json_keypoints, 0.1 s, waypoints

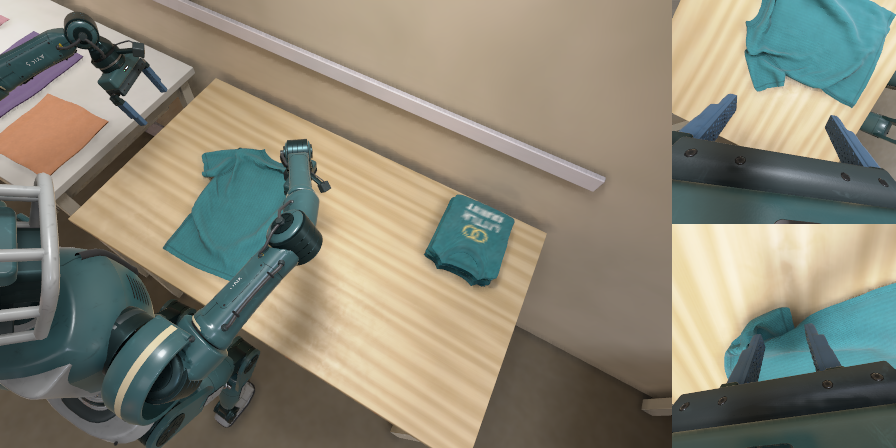R 592 -144 887, 0 -1 -100, -100 -8 0, 50. L 526 263 1103, 11 -36 -93, -96 -28 0, 110. Base. Camera 110 -490 1844, 42 20 -89, 49 -87 3
{"right": {"points": [591.5, -142.8, 1006.5, 626.6, -140.8, 886.5, 556.6, -146.5, 886.5]}, "left": {"points": [513.3, 305.7, 1214.4, 463.8, 244.4, 1103.1, 588.2, 280.8, 1103.2]}, "base": [0.0, 0.0, 0.000]}

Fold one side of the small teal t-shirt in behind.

{"right": {"points": [591.0, -142.8, 976.1, 626.7, -139.7, 856.4, 557.0, -147.8, 855.9]}, "left": {"points": [513.5, 305.6, 1214.0, 464.5, 243.6, 1102.8, 588.7, 280.7, 1103.0]}, "base": [0.3, 0.1, 0.000]}
